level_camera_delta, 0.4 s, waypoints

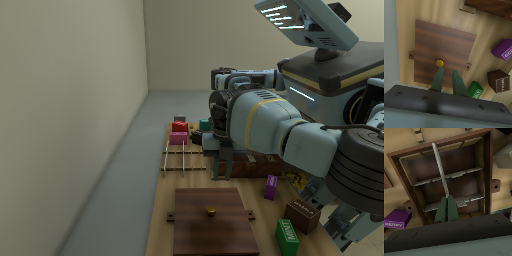R 208 407 811, 0 100 8, -4 -8 100, 3. L 88 369 539, 0 100 1, 100 0 4, 21. Base. Camera 511, 1 39 92, 100 -2 0

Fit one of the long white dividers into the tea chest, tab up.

R499508505492500499501 L500500500501500500500 B500500500
